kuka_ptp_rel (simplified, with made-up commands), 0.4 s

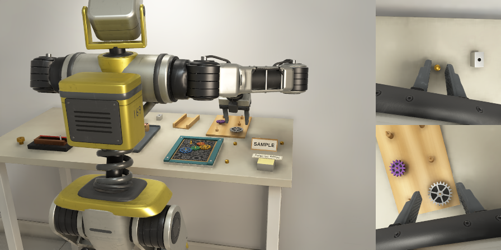R joints 79 49 -92 98 -118 68 58, 535 -234 858, 39 -2 -92, -5 -100 0, 66. L joints 72 33 -80 68 66 -62 -155, 631 205 840, 41 -9 -91, -21 -98 0, 27. Torso joints 384. Base. Camera -914 -451 1387, 90 26 -35, 26 -96 -3

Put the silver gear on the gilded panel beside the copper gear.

R: PTP_REL {A1 -0.42, A2 -0.03, A3 -0.10, A4 -0.15, A5 -0.35, A6 -0.38, A7 0.09}
